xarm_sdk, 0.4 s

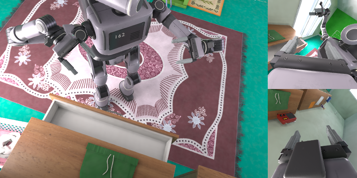R 363 -323 1377, 84 36 -41, -11 85 52, 94. L 437 112 1315, -27 -96 -7, -91 24 34, 94. Camera 866 -427 2121, -37 28 -89, 46 88 9
right.set_servo_cartesian([363.5, -323.2, 1376.9, 128.6, 48.5, 144.1])
right.set_gripper_position(850)
left.set_servo_cartesian([437.1, 111.8, 1314.9, 101.7, -69.9, -26.9])
left.set_gripper_position(850)

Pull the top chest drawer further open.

right.set_servo_cartesian([418.0, -310.0, 1372.9, 100.5, 43.1, 136.5])
left.set_servo_cartesian([437.2, 111.7, 1315.1, 101.6, -69.9, -26.9])
